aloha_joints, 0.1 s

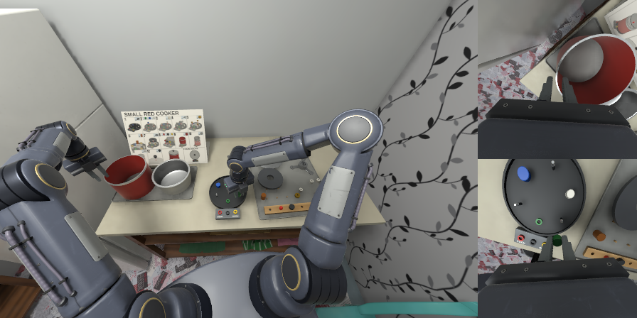R joints 14 37 42 114 -52 59 47, 396 -109 894, 0 0 -100, 22 -97 0, 17. L joints 10 45 -19 51 -6 78 12, 578 438 965, -1 0 -100, 55 -83 0, 18. Torso joints 492. Base. Head -14 47. Camera 50 -19 1505, 66 -17 -74, -25 -97 0
[0.178, 0.780, -0.324, 0.888, -0.100, 1.366, 0.205, 0.17, 0.244, 0.652, 0.729, 1.993, -0.904, 1.030, 0.820, 0.16, 0.492, 0.000, 0.000, 0.000, -0.251, 0.825]

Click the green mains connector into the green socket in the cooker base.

[0.179, 0.780, -0.323, 0.887, -0.100, 1.368, 0.204, 0.17, 0.149, 0.749, 0.717, 1.921, -0.938, 1.054, 0.788, 0.00, 0.492, 0.000, 0.000, 0.000, -0.251, 0.825]
